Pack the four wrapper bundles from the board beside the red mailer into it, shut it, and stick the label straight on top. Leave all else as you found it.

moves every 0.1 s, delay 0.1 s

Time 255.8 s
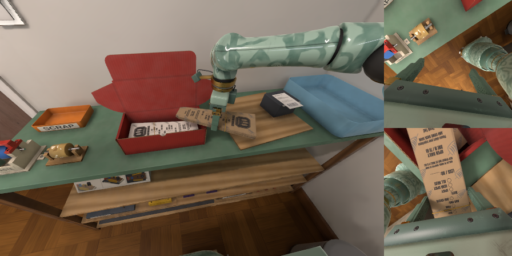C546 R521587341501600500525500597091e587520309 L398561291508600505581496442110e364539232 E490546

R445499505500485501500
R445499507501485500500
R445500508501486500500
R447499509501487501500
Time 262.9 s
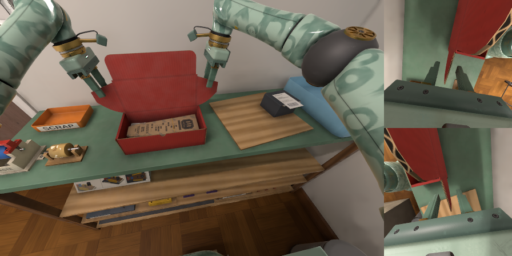C546 R516568373483599497484500599040e565525315 L423568358517599503516500401040e407539289 E490546

R500499499500500500460 L500499499500500500460
hold
hold
hold
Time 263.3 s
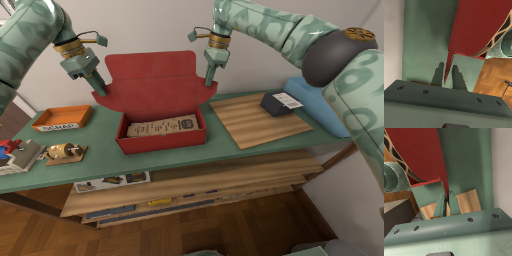C546 R516568373483598497483500599002e565525315 L423568358517598503516500401005e406539289 E490546

hold
R500499498500504500500 L500499498500497500500
R500499496500508500500 L501499497500492500500
R500499495500513500500 L501499495500487500500
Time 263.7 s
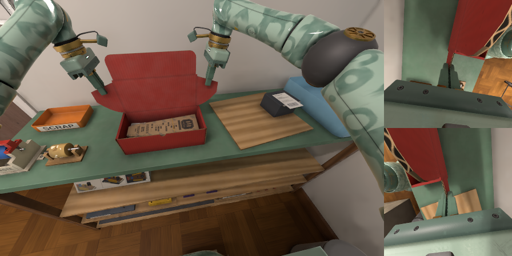C546 R516568373483598497485500599002e565525315 L423568357517599503518500402002e406539288 E490546

R500499493500516501500 L502499493500484500500
R500499493500518501500 L503499493500482500500
R500499493500519501500 L503499493500481500500
R499499493500519500500 L504499493500481499500
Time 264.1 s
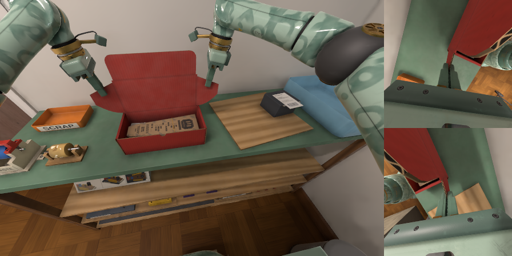C546 R516568370483598501507500600002e571523314 L424568355516598507539500408002e401540286 E490546

R498499493500519500500 L504499494500482499500
R498499493500518500500 L504499494500482500500e494501497
R498499493499518500500 L505499494499482500500
R497499493499518500500 L505499494499482499500
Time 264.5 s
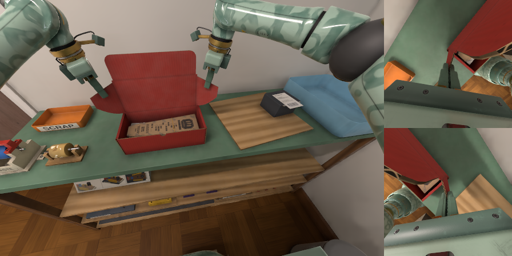C546 R516568368484598507535500594002e575521312 L425568353513598512563501422002e396541283 E490546

R497499493500519500500 L505499495500482500500
R497499492501518501500 L506499494501482500500
R496499492502518501500 L506499494502482500500
R496500492502518501500 L507499494502482499500
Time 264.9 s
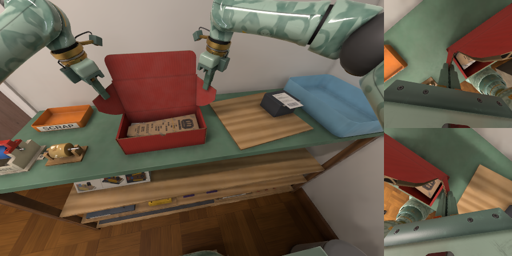C546 R515568365486598511559499581002e577518311 L427568351510598515581501442002e394540281 E490546

R496500492502518501500 L507499494502482499500
R495500492503518502500 L507500494503482499500
R495500492503518502500 L508500494503482499500
R495500493503518502500 L508500494503482499500
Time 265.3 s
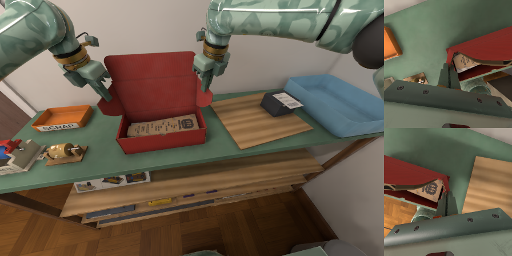C546 R513569362488598518578498562002e578514309 L430568349505598521594503466002e391538278 E490546

R495501493503518502500 L508500495503482499500
R494501493503517503500 L508501496504483498500
R494501493504516503500 L508501495505483498500
R494502491506516504500 L508502493507484498500
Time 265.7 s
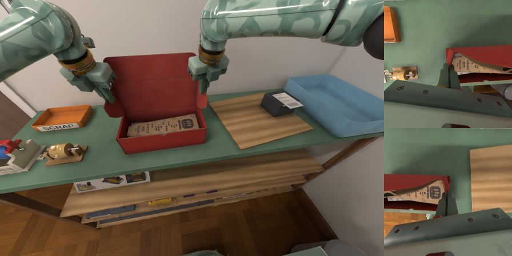C546 R511569359492596526592498539002e577510308 L433569347500596527600503492002e390537277 E490546

R495504490508515504500 L508503492509485498500
R496505490509514504500 L508504492510487498500
R497506490510512505500 L507506492511488498500
R499509489513507504500 L505509490513493500500
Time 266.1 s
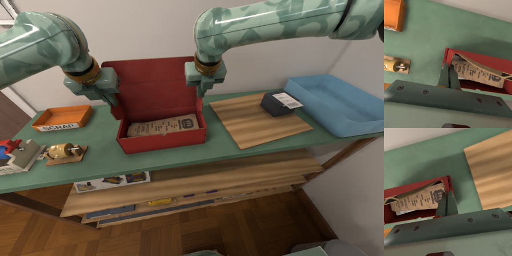C546 R509571356494592539599500516002e577505306 L435570344493592539599500516002e387537275 E490546

R501511488516502503500e503491494 L503510488516498501500
R502512487517500503500e502494496 L502512487517500502500
R502513487517500503500 L502513488517500502500e488522486
R502515489516500502500 L502514489517501503500
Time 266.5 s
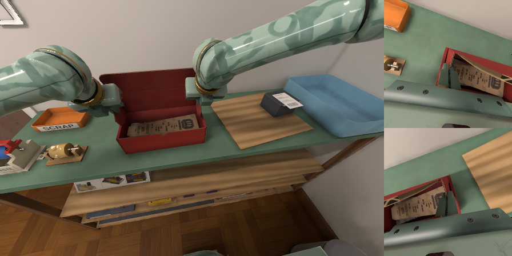C546 R509575352491580560599503510002e578502304 L437575340489580559597497522002e382542270 E490546

R502516491516499502500e496515509 L501515490517501503500
R502515492517499502500e496526514 L501515491517502503500
R502516492517499501500e497533517 L501515492517502504500
R502516494517499501500e495538517 L500516493517502504500e497513492
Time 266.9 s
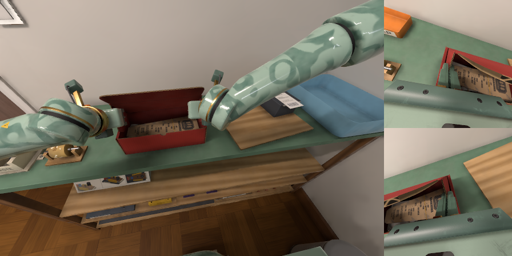C546 R509581347488561578599504513002e577508307 L437581336486561578598497520002e379552265 E490546

R501516495517499501500e495542515 L500516494517502504500e497525487
R501513497514499501500e496537511 L500513496514502503500
R500509497510499500528e498528507 L500509496509501503528
R501506498505500500500 L500506497504501502500
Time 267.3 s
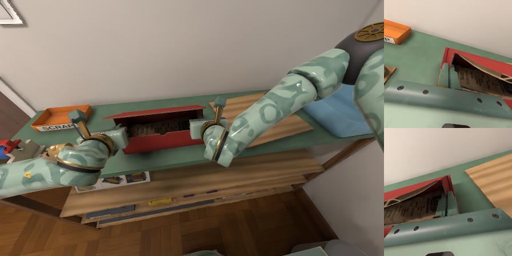C546 R510588345485540591599503515002e575525313 L437587334485539591598498517002e378562260 E490546

hold
hold
L500499499500500500500
hold
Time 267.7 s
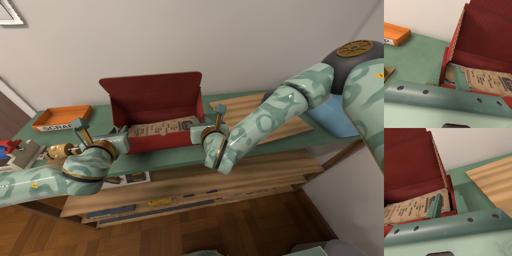C546 R510589345485536592599502515030e575529314 L438589333485536592599499516030e378563259 E490546

R500500501
hold
hold
R501498496495500499500e509499499 L501498496495500499500
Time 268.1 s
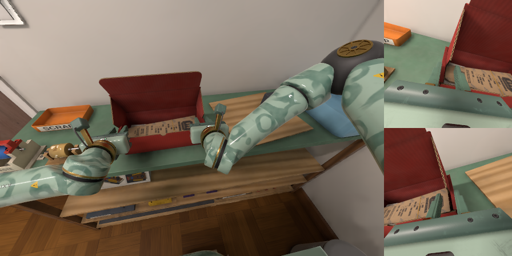C546 R510589345485536592599502515030e575529314 L437589333485536592599499516030e378563259 E490546

R502496493489500498500e515499496 L501496493490499498500
R502494490485500497500e520499495 L502494490486499497500
R502493488482500497500e518493494 L503494488483499497500
R502494487481500497500 L502494487482499497500
